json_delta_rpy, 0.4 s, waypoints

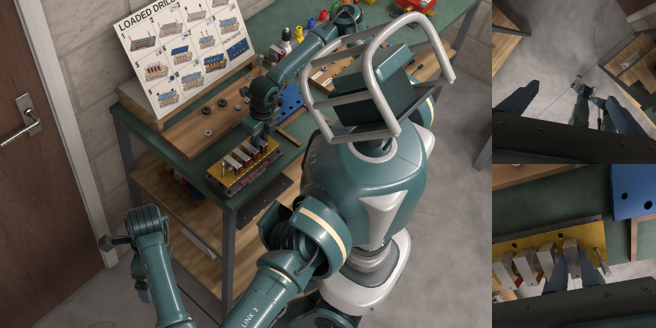R 369 -145 73, 0 0 -100, -15 -99 0, 19. L 303 382 186, 0 0 -100, 39 -92 0, 110. Base. Camera -129 747 1286, 31 -52 -79, -83 -56 4

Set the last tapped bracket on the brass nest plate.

{"right": {"position": {"x": 0.0, "y": 0.0, "z": -1.0}, "rotation": {"roll": 0.0, "pitch": -0.1, "yaw": -0.5}, "grip": 0.31}, "left": {"position": {"x": 0.1, "y": 0.3, "z": -0.2}}, "base": {"forward": -0.1, "left": -0.1, "turn_left": 0.0}}
